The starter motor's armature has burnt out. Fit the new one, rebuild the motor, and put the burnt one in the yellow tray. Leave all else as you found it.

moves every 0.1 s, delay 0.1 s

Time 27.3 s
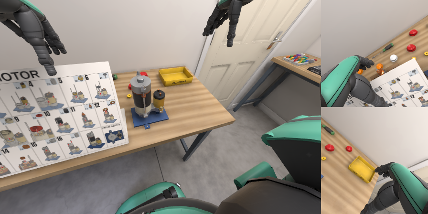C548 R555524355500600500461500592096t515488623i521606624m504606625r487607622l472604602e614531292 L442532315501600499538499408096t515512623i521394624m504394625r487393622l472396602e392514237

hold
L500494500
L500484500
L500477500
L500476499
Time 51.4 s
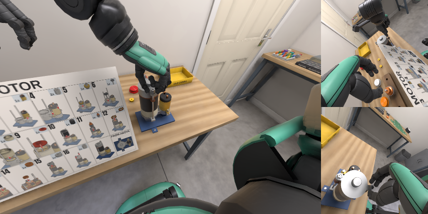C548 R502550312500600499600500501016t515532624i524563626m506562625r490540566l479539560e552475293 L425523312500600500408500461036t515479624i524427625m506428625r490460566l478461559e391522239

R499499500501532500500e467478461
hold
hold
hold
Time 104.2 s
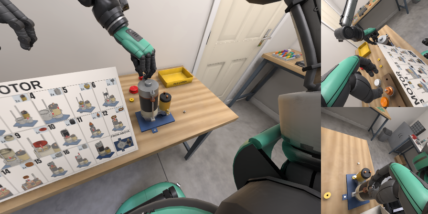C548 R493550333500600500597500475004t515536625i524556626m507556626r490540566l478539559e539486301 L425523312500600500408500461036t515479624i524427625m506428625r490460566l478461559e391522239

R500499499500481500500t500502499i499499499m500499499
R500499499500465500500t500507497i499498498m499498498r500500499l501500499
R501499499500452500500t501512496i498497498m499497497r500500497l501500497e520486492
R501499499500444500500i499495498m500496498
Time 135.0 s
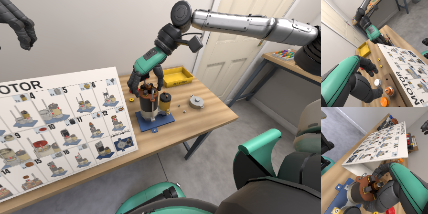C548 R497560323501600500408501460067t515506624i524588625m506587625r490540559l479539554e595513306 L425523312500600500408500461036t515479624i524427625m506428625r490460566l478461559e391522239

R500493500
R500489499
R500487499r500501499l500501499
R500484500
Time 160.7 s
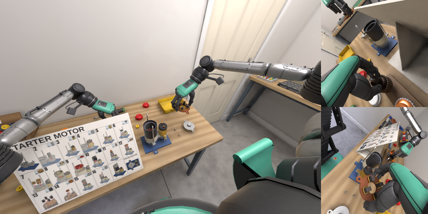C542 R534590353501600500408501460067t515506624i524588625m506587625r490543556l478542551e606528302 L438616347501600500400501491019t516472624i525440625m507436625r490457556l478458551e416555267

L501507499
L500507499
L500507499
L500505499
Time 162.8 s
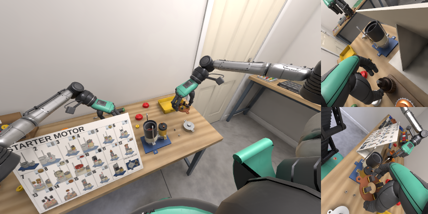C542 R534590353501600500408501460067t515506624i524588625m506587625r490543556l478542551e606528302 L436612346501600500400501490042t515483624i524425625m507426625r490460561l479461556e413554266

L463491485t500499500r500500504e481493488
L463498485r500500502l500500502
L471505488499500500500r500500502
L483510493l500500502
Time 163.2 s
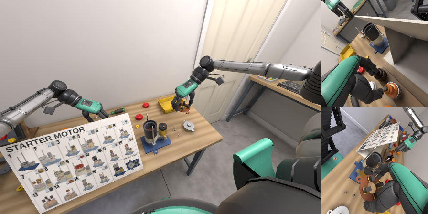C542 R534590353501600500408501460067t515506624i524588625m506587625r490543556l478542551e606528303 L422610340501600499400501491041t515482624i524425625m507426625r490460565l478461558e407553261

L493507497
Ll501500501
hold
hold
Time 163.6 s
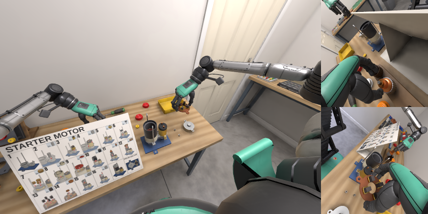C542 R534590353501600500408501460067t515506624i524588625m506587625r490543556l478542551e606528302 L420612340501600498400501491041t515482624i524425625m507426625r490460566l479461560e407553261

L500505499
L499511499
L499514500
L500513500
L501514500
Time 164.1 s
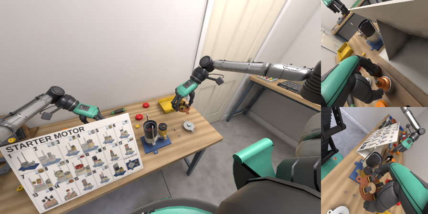C542 R534590353501600500408501460067t515506624i524588625m506587625r490543556l478542551e606528302 L419617340501600498400501491041t515482624i524425625m507426625r490460566l479461560e409555262

L500513499
L500508499
hold
hold
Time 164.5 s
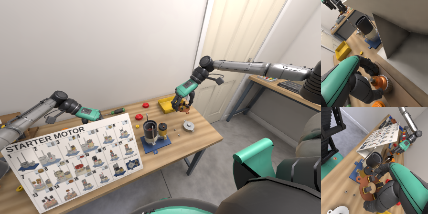C542 R534590353501600500408501460067t515506624i524588625m506587625r490543556l478542551e606528302 L420621339501600498400501491041t515482624i524425625m507426625r490460566l479461560e410557262

hold
L499500501t500496500i499505500m500505500
L498500501501500500500
L499499501t500496500i500505500m500505500
Lt500496500i500505500m500505500
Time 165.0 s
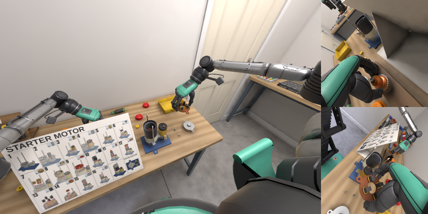C542 R534590353501600500408501460067t515506624i524588625m506587625r490543556l478542551e606528302 L419621340501600499400501491034t515478624i523429625m507430625r490460566l479461560e410557263

Li500504500m500505500
Lt499496500i500505500m500505500
Lt499496500i500505500m499500500
Lt500496500i500505500
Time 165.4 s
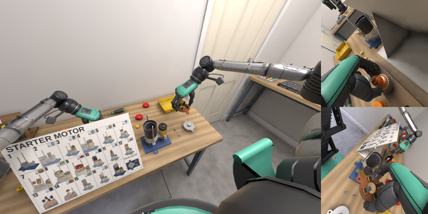C542 R534590353501600500408501460067t515506624i524588625m506587625r490543556l478542551e606528302 L419621340501600499400501491025t515474624i524434625m507434626r490460566l479461560e410557263

Lt500501500i500501500m500501500
Lt501490498i499505498m500507498r500500499l500500499
Lt502482495i498509497m500511497r500500497l500500497
Lt502481494i498510497m500510496
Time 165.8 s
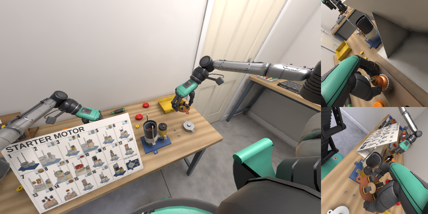C542 R534590353501600500408501460067t515506624i524588625m506587625r490543556l478542551e606528302 L419621340501600499400501491021t515472624i524436625m506435625r490460565l479461558e410557263

Lt501481494i498511497m500511496r500500497l501500497
Lr500500497
Lm499511496r500500497l501499498
Lr500500497l500500498
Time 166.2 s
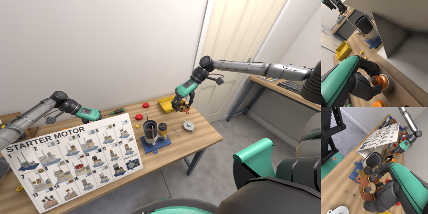C542 R534590353501600500408501460067t515506624i524588625m506587625r490543556l478542551e606528303 L419621340501600499400501491020t515471624i524436625m507436625r490460561l479460555e410557263

hold
Li499510497r500499497l500500498
hold
L500496500
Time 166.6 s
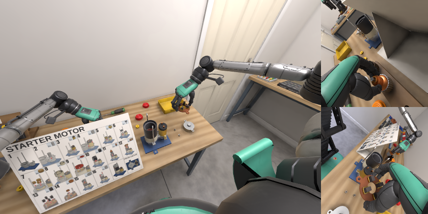C542 R534590353501600500408501460067t515506624i524588625m506587625r490543556l478542551e606528303 L419621340501600499400501491020t515472624i524437625m506436625r490459558l479460553e410557263

L500492500m500510496r500499498l500499499
L501485500t501480493m500511495
L501478500t501477492i498512496m500512494l500499499
L501468499t502474491i498513496m499514494r499499499l500499499
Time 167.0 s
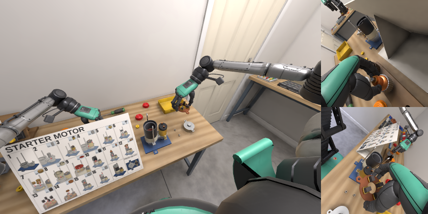C542 R534590353501600500408501460067t515506624i524588625m506587625r490543556l478542551e606528302 L419617339501600499400501491020t515471624i524437625m507436626r490458556l478459552e408555261

L501457499t502473490i497514495e488484496
L501448500e489479497
L501444500r500499500e491477498
L503442500500498499500e492477498
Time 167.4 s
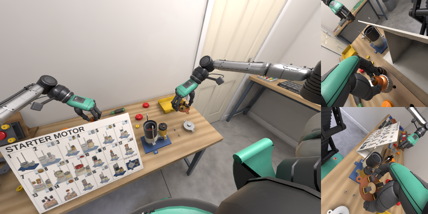C542 R534590353501600500408501460067t515506624i524588625m506587625r490543556l478542551e606528302 L419597340501600500400501491020t514471624i524437625m506436626r490457556l478458551e404548260

L507444501500496499500e494479498
L520451505500495500500e499481502
L533461510500494500500e505486507
L545475515500494500500e511491510
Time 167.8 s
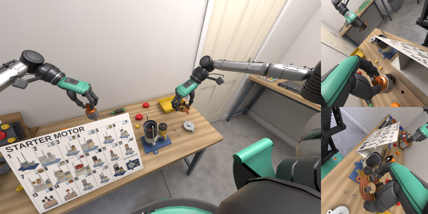C542 R534590353501600500408501460067t515506624i524588625m506587625r490543556l478542551e607528302 L425579342501600499401501485019t514471624i523437625m506436626r490457556l478458551e402541259

L551487517500494500500e515496513
L554493518500495500500e519498514
L553494517501494500500e519497515
L553494513501494500500e518497513
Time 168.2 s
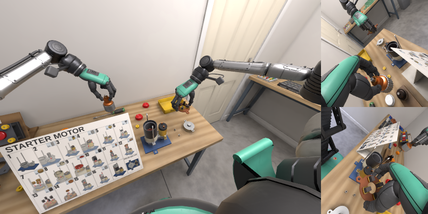C542 R534590353501600500408501460067t515506624i524588625m506587625r490543556l478542551e606528302 L446575349501600499403500477019t514471624i523437625m506436626r490457556l478458551e408539265

L554494506501494499500e514499510
L554495495501494499500e505501503
L552496484501494500500e498502499
L549497475500495500500e493502494
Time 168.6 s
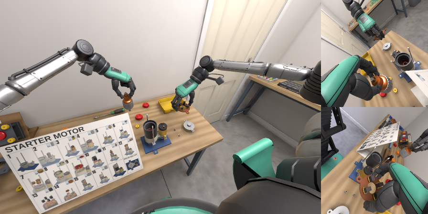C542 R534590353501600500408501460067t515506624i524588625m506587625r490543556l478542551e606528302 L471574349501600499406500467019t514471624i523437625m506436626r490457556l478458551e414539269

L546497470500495499500e492501494
L542498469501495499500e493500495
L538501471e497499498
L526509480500498500500e499503499
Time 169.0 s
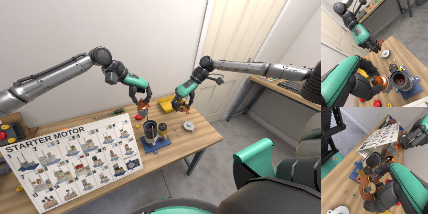C542 R534590353501600500408501460067t515506624i524588625m506587625r490543556l478542551e606528302 L489574337501600500408501461019t514471624i523437625m506436626r490457556l478458551e411539267

L512516490e499506499
L503511497e499506499
Le500502500
L500497500
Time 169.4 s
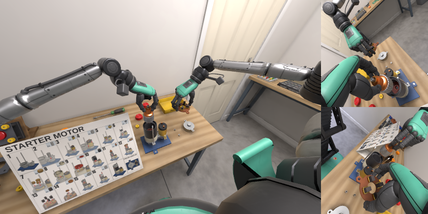C542 R534590353501600500408501460067t515506624i524588625m506587625r490543556l478542551e606528302 L493579334501600500408500460019t514471624i523437625m506436626r490457556l478458551e411541267

hold
L501498499
L501504498m500515493
L502510498
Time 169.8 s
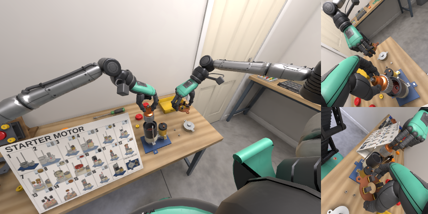C542 R534590353501600500408501460067t515506624i524588625m506587625r490543556l478542551e606528302 L493580334501600500408501460019t514471624i523437625m506436626r490457556l478458551e411542267

L502514498500500499500
L501515499
L500515499
L500513499e500504499
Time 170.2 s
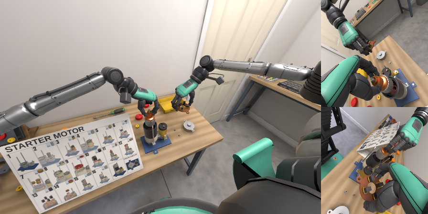C542 R534590353501600500408501460067t515506624i524588625m506587625r490543556l478542551e606528302 L494587334502600500408501460020t514471624i523437625m506436626r490457556l478458551e412545266

L500511499e500503499
L500508499e501503500
L500507499e500502500
L500508499
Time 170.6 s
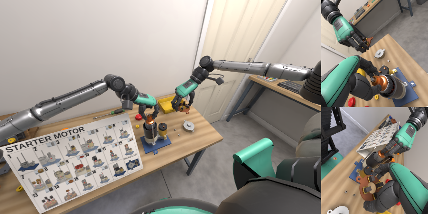C542 R534590353501600500408501460067t515506624i524588625m506587625r490543556l478542551e606528302 L494592334502600499408501460020t514471624i523437625m506436626r490457556l478458551e412547266

L500510499
L500511499
L501509499
L500507499
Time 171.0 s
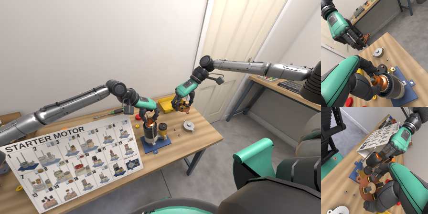C542 R534590353501600500408501460067t515506624i524588625m506587625r490543556l478542551e606528302 L494598334502600499408501460019t514471624i523437625m506436626r490457556l478458551e412550266

L500506499i498513496
L500506499
L501505499
L500504499
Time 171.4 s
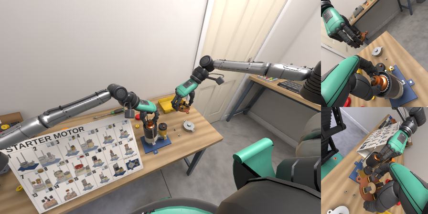C542 R534590353501600500408501460067t515506624i524588625m506587625r490543556l478542551e606528302 L494601334502600500408501460020t514471624i524437626m506436626r490457556l478458551e412551266

L500503499
L500503499
hold
hold
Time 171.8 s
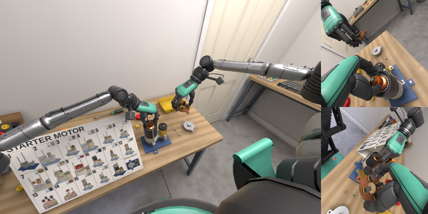C542 R534590353501600501408501460067t515506624i524588625m506587625r490543556l478542551e606528303 L494602334502600500408502460019t514471624i524437626m506436625r490457556l478458551e412552266

L500502500
hold
L500504499t503479493i499509497m500511495
L500503499t501493498i500503499m500504498
L500501499t500501500i500499500m500499500
Lt500501500i499498500m500499500
